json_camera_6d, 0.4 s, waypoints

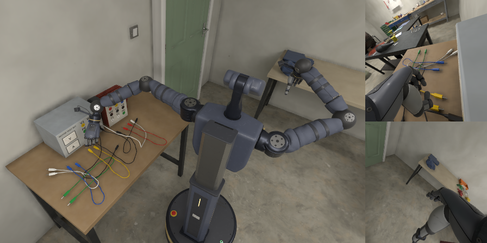R 614 -195 1314, -7 73 68, 49 -57 66, 96, tips 15 -12 123, 21 106 124, 4 106 125, -13 107 122, -28 104 102. L -544 126 1320, -26 71 66, -3 -68 73, 7, tips 18 -31 106, 18 -62 108, 6 -43 74, -10 -40 66, -21 -39 60. Base. Camera 1107, 7 -73 -68
{"right": {"position": [0.614, -0.195, 1.314], "rotation": [-0.868, -0.378, 0.321, 0.491, -0.568, 0.660], "gripper": 0.096, "thumb": [0.015, -0.012, 0.123], "index": [0.021, 0.106, 0.124], "middle": [0.004, 0.106, 0.125], "ring": [-0.013, 0.107, 0.122], "little": [-0.028, 0.104, 0.102]}, "left": {"position": [-0.544, 0.126, 1.320], "rotation": [-0.966, -0.171, -0.195, -0.026, -0.684, 0.729], "gripper": 0.007, "thumb": [0.018, -0.031, 0.106], "index": [0.018, -0.062, 0.108], "middle": [0.006, -0.043, 0.074], "ring": [-0.010, -0.040, 0.066], "little": [-0.021, -0.039, 0.060]}, "base": [0.000, 0.000, 0.000]}

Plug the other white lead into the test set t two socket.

{"right": {"position": [0.614, -0.195, 1.314], "rotation": [-0.868, -0.378, 0.321, 0.491, -0.568, 0.660], "gripper": 0.096, "thumb": [0.015, -0.012, 0.123], "index": [0.021, 0.106, 0.124], "middle": [0.004, 0.106, 0.125], "ring": [-0.013, 0.107, 0.122], "little": [-0.028, 0.104, 0.102]}, "left": {"position": [-0.547, 0.137, 1.323], "rotation": [-0.965, -0.173, -0.197, -0.027, -0.682, 0.730], "gripper": 0.007, "thumb": [0.018, -0.031, 0.106], "index": [0.018, -0.063, 0.107], "middle": [0.006, -0.044, 0.074], "ring": [-0.010, -0.040, 0.066], "little": [-0.021, -0.039, 0.060]}, "base": [0.000, 0.000, 0.001]}
